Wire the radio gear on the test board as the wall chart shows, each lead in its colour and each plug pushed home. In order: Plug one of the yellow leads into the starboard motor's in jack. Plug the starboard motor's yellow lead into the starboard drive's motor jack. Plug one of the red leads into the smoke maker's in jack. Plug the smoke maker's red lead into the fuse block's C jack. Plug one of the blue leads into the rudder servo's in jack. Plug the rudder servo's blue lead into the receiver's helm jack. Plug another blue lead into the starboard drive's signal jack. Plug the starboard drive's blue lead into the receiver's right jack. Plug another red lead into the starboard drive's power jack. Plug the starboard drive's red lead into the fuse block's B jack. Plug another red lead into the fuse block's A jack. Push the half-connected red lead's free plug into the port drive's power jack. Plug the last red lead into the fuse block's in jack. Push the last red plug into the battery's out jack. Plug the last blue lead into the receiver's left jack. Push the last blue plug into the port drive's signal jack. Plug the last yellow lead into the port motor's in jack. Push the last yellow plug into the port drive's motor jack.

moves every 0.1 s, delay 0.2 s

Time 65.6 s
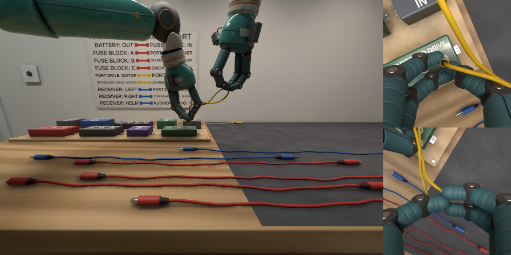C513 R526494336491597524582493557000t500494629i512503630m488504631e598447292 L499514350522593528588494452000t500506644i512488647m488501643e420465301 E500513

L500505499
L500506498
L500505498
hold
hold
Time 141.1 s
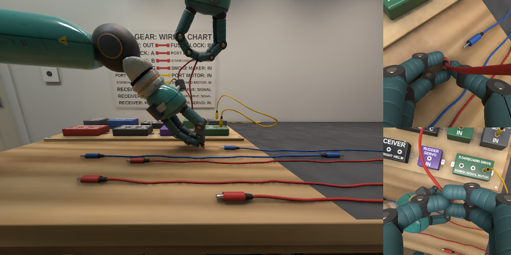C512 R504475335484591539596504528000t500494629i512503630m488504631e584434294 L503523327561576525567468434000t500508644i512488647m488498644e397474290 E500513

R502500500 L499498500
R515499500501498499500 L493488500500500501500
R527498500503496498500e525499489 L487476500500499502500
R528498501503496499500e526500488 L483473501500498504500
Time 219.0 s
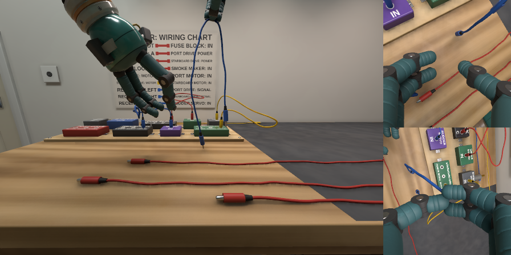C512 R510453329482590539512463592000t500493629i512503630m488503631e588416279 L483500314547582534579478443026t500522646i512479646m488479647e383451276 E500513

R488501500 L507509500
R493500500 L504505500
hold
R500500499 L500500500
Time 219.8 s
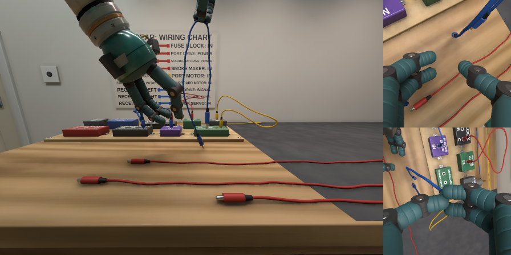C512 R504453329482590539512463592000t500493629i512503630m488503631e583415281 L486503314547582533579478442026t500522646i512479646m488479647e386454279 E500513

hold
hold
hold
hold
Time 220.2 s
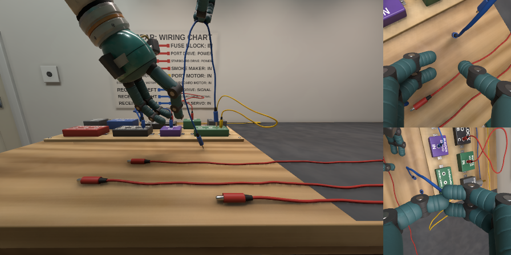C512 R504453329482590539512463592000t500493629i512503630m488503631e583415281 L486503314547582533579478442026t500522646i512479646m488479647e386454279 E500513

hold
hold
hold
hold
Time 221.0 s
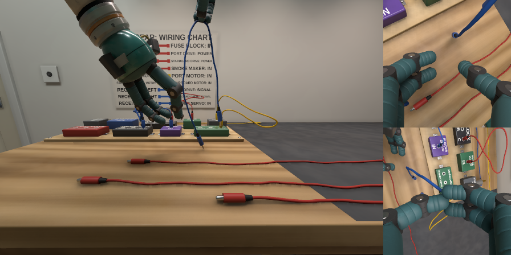C512 R504453329482590539512463592000t500493629i512503630m488503631e583415281 L486503314547582533579478442026t500522646i512479646m488479647e386454279 E500513

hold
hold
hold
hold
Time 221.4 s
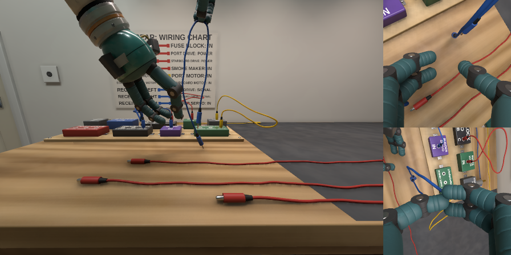C512 R504453329482590539512463592000t500493629i512503630m488503631e583415281 L486503314547582533579478442026t500522646i512479646m488479647e386454279 E500513

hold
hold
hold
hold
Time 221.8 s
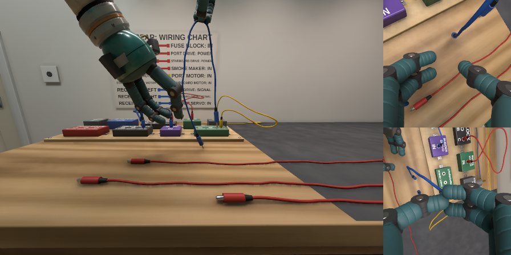C512 R504453329482590539512463592000t500493629i512503630m488503631e583415281 L486503314547582533579478442026t500522646i512479646m488479647e386454279 E500513

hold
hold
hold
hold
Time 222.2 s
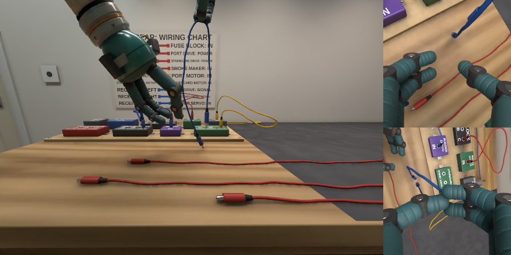C512 R504453329482590539512463592000t500493629i512503630m488503631e583415281 L486503314547582533579478442026t500522646i512479646m488479647e386454279 E500513

R500499500 L511508498501497497500
R500498500 L521516497502494494500
R500498501 L523518497502493493500
R500498501 L521516499502493493500e513518512
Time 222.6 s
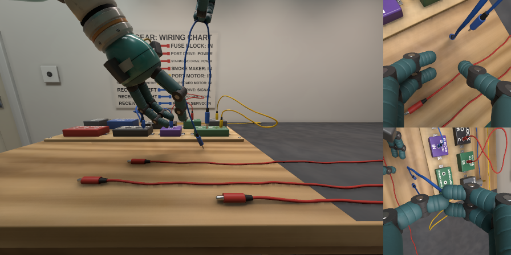C512 R504453329482590539512463592000t500493629i512503630m488503631e583415281 L488505314548581535579477443026t500522646i512479646m488479647e387455280 E500513

Re500497497 L517513504
L513510509501499499500
L508507513
L506506514
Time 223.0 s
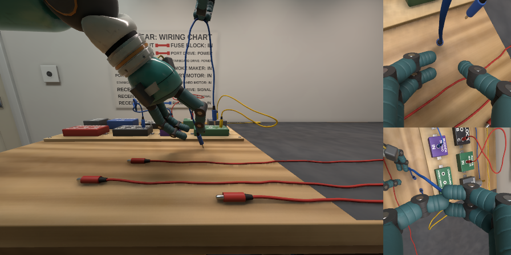C512 R504452329482590539512463592000t500493629i512503630m488503631e582415280 L498512315551576541582472450026t500522646i512479646m488479647e393463286 E500513

R500500500 L503504509
hold
hold
hold
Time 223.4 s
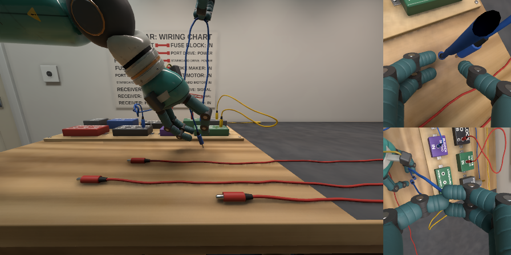C512 R506455333481590539512463592000t500493629i512503630m488503631e584417284 L501517324551575542582472450026t500522646i512479646m488479647e398468291 E500513

hold
hold
hold
hold
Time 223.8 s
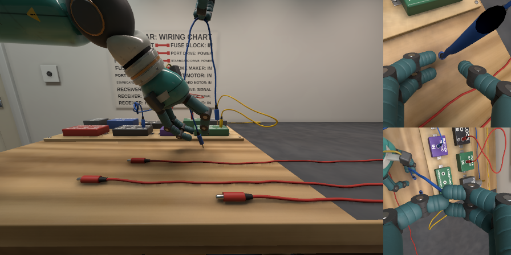C512 R506455333481590539512463592000t500493629i512503630m488503631e584417284 L501517324551575542582472450026t500522646i512479646m488479647e398468291 E500513

hold
hold
hold
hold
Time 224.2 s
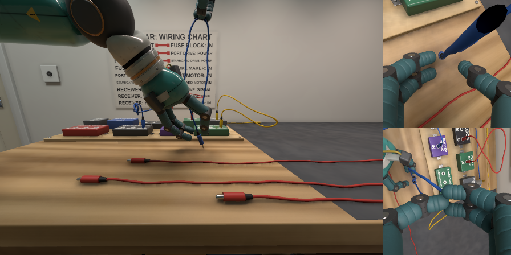C512 R506455333481590539512463592000t500493629i512503630m488503631e584417284 L501517323551575542582472450026t500522646i512479646m488479647e398468291 E500513

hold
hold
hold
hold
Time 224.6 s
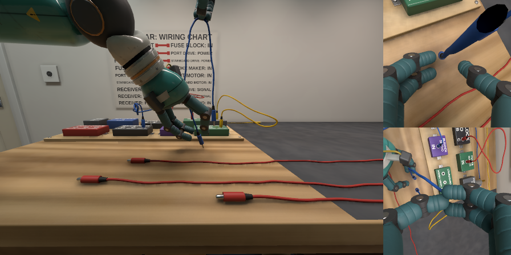C512 R506455333481590539512463592000t500493629i512503630m488503631e584417284 L501517323551575542582472450026t500522646i512479646m488479647e398468291 E500513

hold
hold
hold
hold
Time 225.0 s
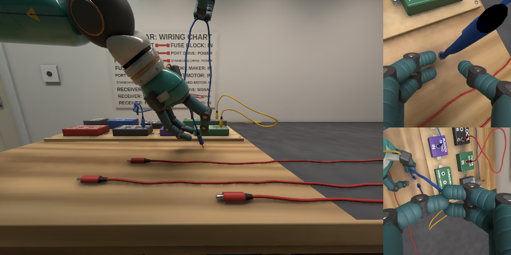C512 R506455333481590539512463592000t500493629i512503630m488503631e584417284 L501517323551575542582472450026t500522646i512479646m488479647e398468291 E500513

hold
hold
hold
L501503503500499499500
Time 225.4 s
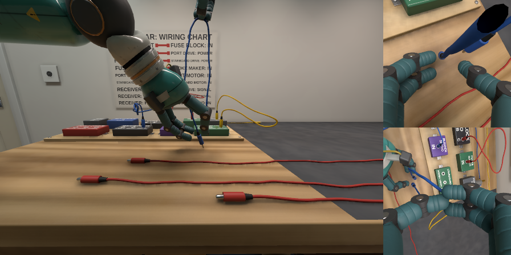C512 R506455333481590539512463592000t500493629i512503630m488503631e584417284 L501517323551575542582472450026t500522646i512479646m488479647e398468291 E500513

L502506505
L503507505499500499500
L503507505
L503507503
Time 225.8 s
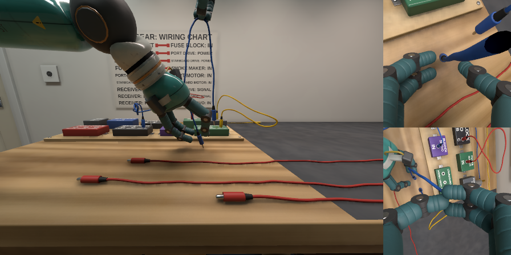C512 R506455333481590539512463592000t500493629i512503630m488503631e584417284 L502519325551575542582471451026t500522646i512479646m488479647e398470292 E500513

L503506501
L502504501
hold
hold
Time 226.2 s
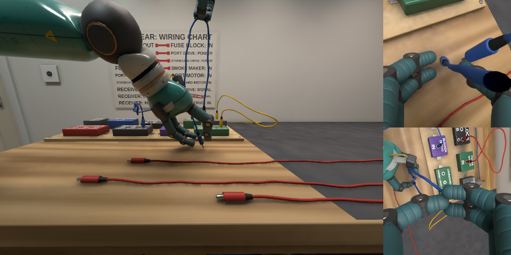C512 R506455333481590539512463592000t500493629i512503630m488503631e584417284 L503522326552575541582471451026t500522646i512479646m488479647e399472292 E500513

Lt500495500i500504500m500505500
Lt500494500i500505500
Lt500494500m500505500
Lt500494500i500505500m500506500
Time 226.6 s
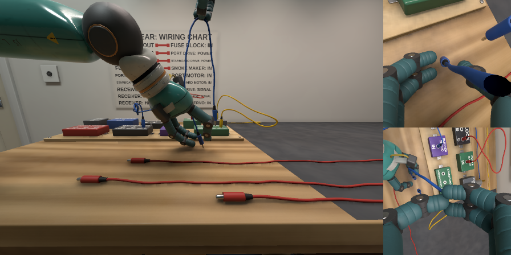C512 R506455333481590539512463592000t500493629i512503630m488503631e584417284 L503522326552575541582471451022t500520646i512480646m488481647e400472292 E500513

Lt500494500i500505500m500506500
Lt500494500i500505500m500506500
Lt500494500i500505500m500506500
Lt500494500i500505500m500506500
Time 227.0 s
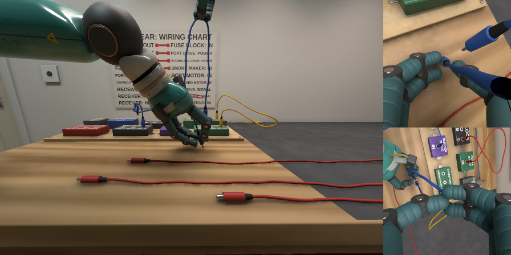C512 R506455333481590539512463592000t500493629i512503630m488503631e584417284 L503522326552575541582471451010t500514646i512485647m488487647e400472292 E500513

Lt500499500i500500499m500506500
Lt500496497i500504498m500502498
Lt500492495i500507496m500504497
Lt500489494i500510496m500505496
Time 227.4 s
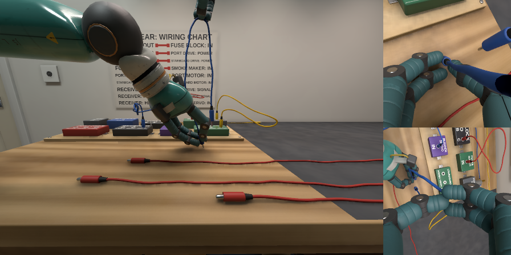C512 R506455333481590539512463592000t500493629i512503630m488503631e584417284 L503522326552575541582471451002t500510647i512487647m488494647e400472292 E500513

Lt500490496m500504498
Lt500492497
Lt500495498i500508497m500500501
Lt500498499i500507498m500498501
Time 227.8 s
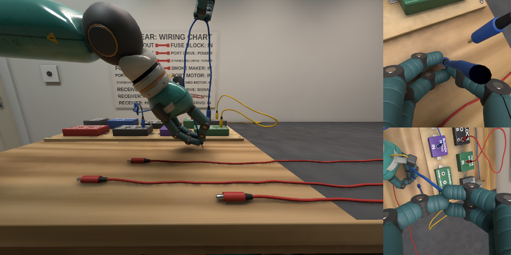C512 R506455333481590539512463592000t500493629i512503630m488503631e584417284 L503522326552575541582471451000t500507645i512487647m488497644e400472292 E500513

hold
hold
Li500506498
hold
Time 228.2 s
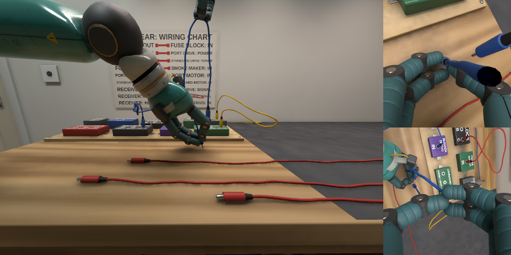C512 R506455333481590539512463592000t500493629i512503630m488503631e584417284 L503522326552575541582471451000t500508645i512487647m488496645e400472292 E500513

hold
hold
hold
hold
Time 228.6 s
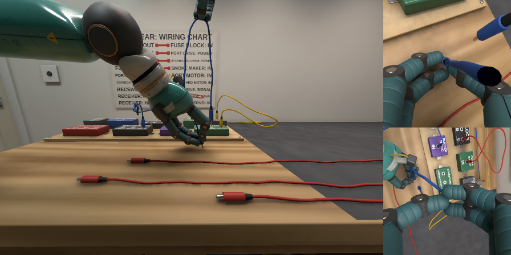C512 R506455333481590539512463592000t500493629i512503630m488503631e584417284 L503522326552575541582471451000t500508645i512487647m488495645e400472292 E500513

R515495497499505502500 L500488500
R529490494498511504500 L499475500
R534485492498513506500 L500470500499500502500e502476501
R531483492498513505500 L501472500498500504500e507475503
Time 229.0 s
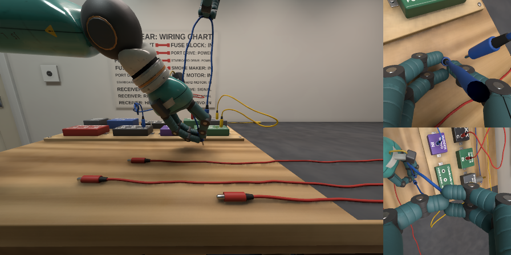C512 R508455332482590539515464592000t500493629i512503630m488503631e587417283 L503520326552575541582471451000t500508645i512487647m488495645e400471292 E500513

R528481492498513505500 L501471501498500504500e506475502
R526480492497513505500 L500471501498500504500e508479502
R523479491497513505500 L500471501498500504500e506479501
R521480490498514505500 L501472501498500504500
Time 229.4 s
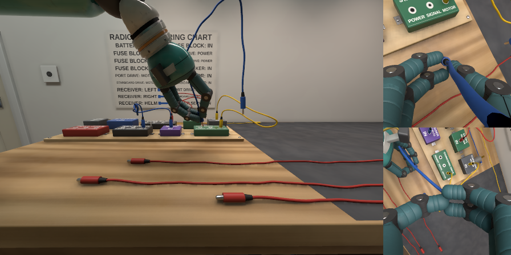C512 R520444325482590540536468588000t500493629i512503630m488503631e595414272 L502504322549578540583473451000t500508645i512487647m488495645e399458289 E500513

R518482490498514505500e510502493 L501472503499500504500
R516485492498513505500 L501475506499500504500
R515492497497513505500 L503481511498500504500
R513497501497513505500 L505487516498500504500
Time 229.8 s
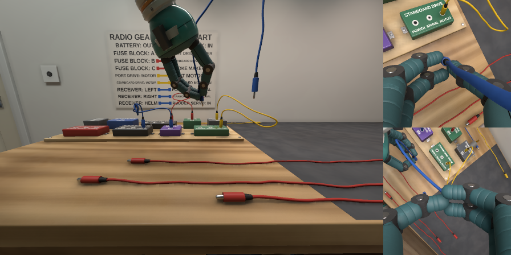C512 R531435320483590540558476578000t500493629i512503630m488503631e601413267 L502490323544582537584477452000t500508645i512487647m488495645e403449290 E500513

R512504505498513505500 L507493522498500504500
R511510507498513505500 L508498526498500504500
R508516505498513505500 L507504525498500504500
R504521501498513505500 L506508522499500504500t500497499i500507497
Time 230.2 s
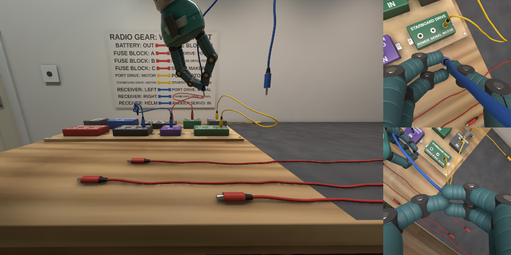C512 R536435321483590540574484566000t500493629i512503630m488503631e604414265 L504485331539586534586480452000t500508645i512487647m488495645e409445292 E500513

R500528495498513505500 L505514516499500504500
R497533491498513505500 L504520511499500504500
R495536489498513506500 L503525508499500504500
R494537490498513506500e507506497 L502528508499500503500
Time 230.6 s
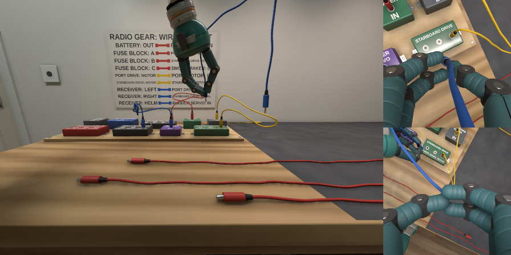C512 R538445320485590540587493550000t500493629i512503630m488503631e608417265 L506490340533589532587484453000t500509645i512488646m488495645e417447296 E500513

R496535494498512505500e505505499 L502529507499500502500
R497530497498511505500e503506502 L502526506
R499518499498507504500 L502515503
R500506500 L500505501
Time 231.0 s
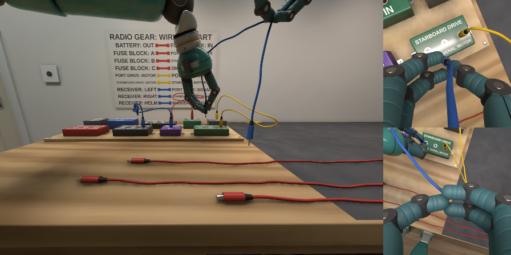C512 R536461317485590540595501532000t500493629i512503630m488503631e611421264 L507502343529591530587487453000t500509645i512488646m488495645e421452298 E500513

hold
hold
hold
hold
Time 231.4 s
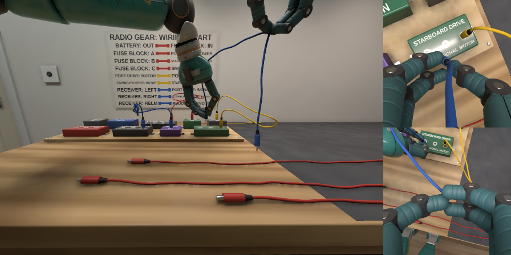C512 R535464317485590540596504528000t500493629i512503630m488503631e611422264 L507505344530591530587487453000t500509645i512488646m488495645e421454298 E500513

hold
hold
hold
hold
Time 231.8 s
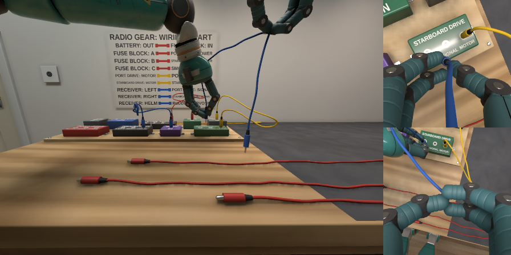C512 R535464317485590540596504528000t500493629i512503630m488503631e611422264 L507505344530591530587487453000t500509645i512488646m488495645e421454298 E500513

hold
hold
hold
hold
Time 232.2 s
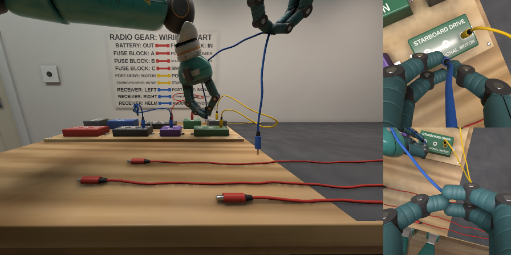C512 R535464317485590540596504528000t500493629i512503630m488503631e611422264 L507505344530591530587487453000t500509645i512488646m488495645e421454298 E500513

hold
hold
hold
hold
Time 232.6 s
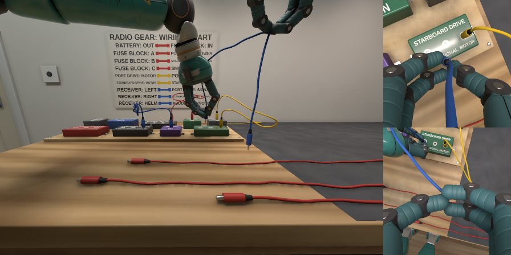C512 R535464317485590540596504528000t500493629i512503630m488503631e611422264 L507505344530591530587487453000t500509645i512488646m488495645e421454298 E500513

hold
hold
hold
L505502505498500501500
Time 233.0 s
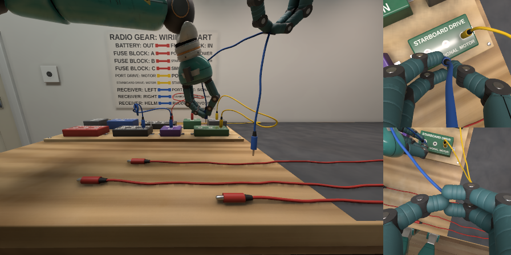C512 R535464317485590540596504528000t500493629i512503630m488503631e611422264 L507505344530591530587487453000t500509645i512488646m488495645e421454298 E500513

L510504511497500501500
R501500500500501500500 L511505511496500501500
L508504509497500501500
L505504505
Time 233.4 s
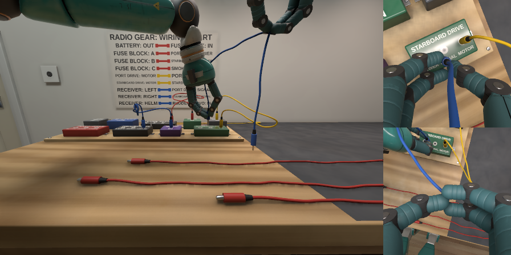C512 R535464317485590540596504528000t500493629i512503630m488503631e611422264 L510506347529592527587487453000t500509645i512488646m488495645e425455299 E500513

R499500500 L503505503
L501505501
L500505500
L500505500
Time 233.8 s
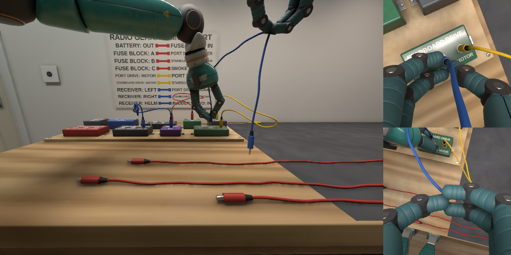C512 R535464317485590540596504527000t500493629i512503630m488503631e611422264 L512508349528593525587487453000t500509645i512488646m488495645e430456300 E500513

L500504500
L500504500
L500504500
L500504500
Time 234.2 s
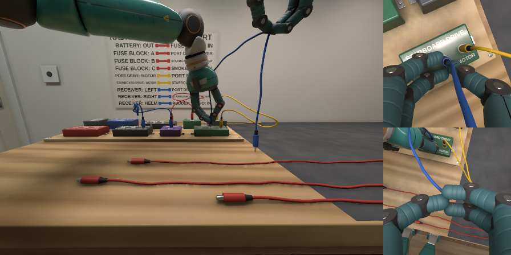C512 R535464317485590540596504527000t500493629i512503630m488503631e611422265 L512510349528592526587486453000t500509645i512488646m488495645e429457300 E500513

Lt500496499i500507498m500501500
Lt500494498m500501499
Lt500493497i500508497m500502499
Lt500492497i500509497m500503499
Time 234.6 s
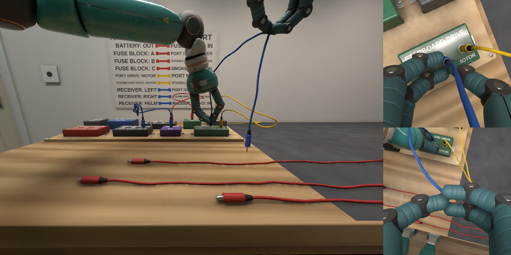C512 R535464317485590540596504527000t500493629i512503630m488503631e611422265 L512511349528592526587486453000t500509646i512488646m488496645e429458300 E500513

Lt500492496i500510496m500503499
Lt500491496
hold
Li500511496
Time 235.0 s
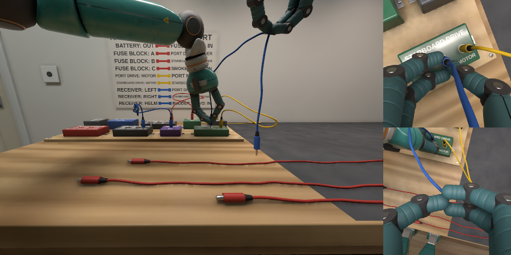C512 R535464317485590540596504527000t500493629i512503630m488503631e611422265 L512511349528592526587486453000t500508645i512488646m488498644e429458300 E500513

hold
hold
L500501500t500489495i500513495m500504498
Lt500482490i500519491m500510495
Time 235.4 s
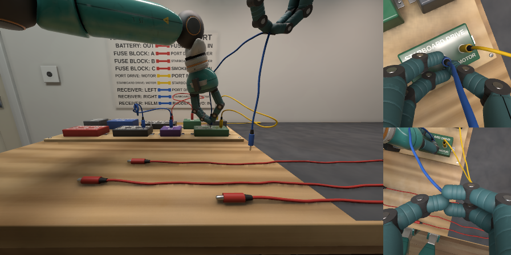C512 R535464317485590540596504527000t500493629i512503630m488503631e611422265 L512511349528592526587486453000t500508645i512488646m488498644e429458300 E500513

L501501500t500478487i500522489m500513493
L501502500t500478487
L501504500i500523489
L500507500t500479488
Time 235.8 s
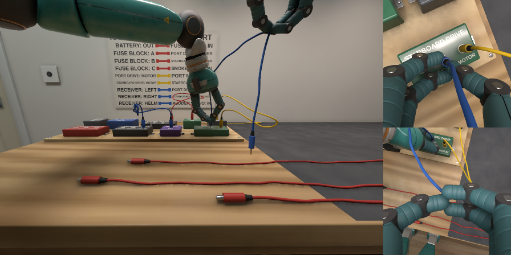C512 R535464317485590540596504527000t500493629i512503630m488503631e611422265 L512511349528592526587486453000t500507644i512488646m488501643e430458300 E500513

L500511500
L500512500
hold
hold
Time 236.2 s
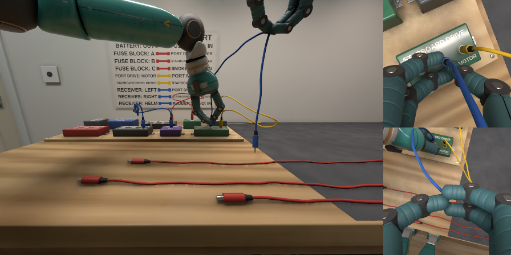C512 R535464317485590540596504527000t500493629i512503630m488503631e611422265 L512512349528592526587487453000t500506644i512488646m488501643e430458300 E500513

L500509500
hold
hold
hold
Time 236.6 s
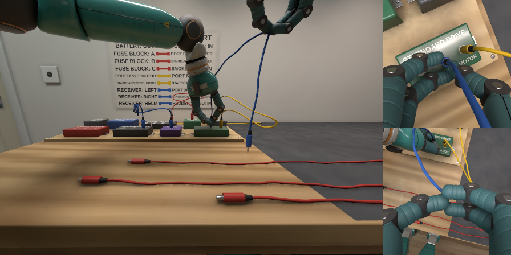C512 R535464317485590540596504527000t500493629i512503630m488503631e611422265 L512513349528592527587487453000t500506644i512488646m488501643e430459300 E500513

hold
hold
hold
hold
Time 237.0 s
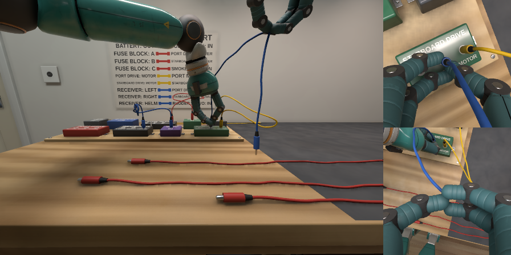C512 R535464317485590540596504527000t500493629i512503630m488503631e611422265 L512513349528592527587487453000t500506644i512488646m488501643e430459300 E500513

hold
hold
hold
hold
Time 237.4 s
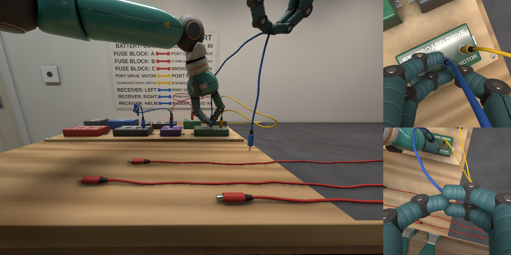C512 R535464317485590540596504527000t500493629i512503630m488503631e611422265 L512513349528592527587487453000t500506644i512488646m488501643e430459300 E500513

hold
L501509499
L502510499
hold
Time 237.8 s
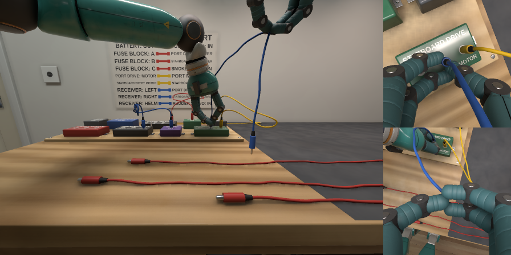C512 R535464317485590540596504527000t500493629i512503630m488503631e611422265 L512513349528592527587487453000t500506644i512488646m488501643e430459300 E500513

Lt500480489i500524488
hold
hold
L500509499
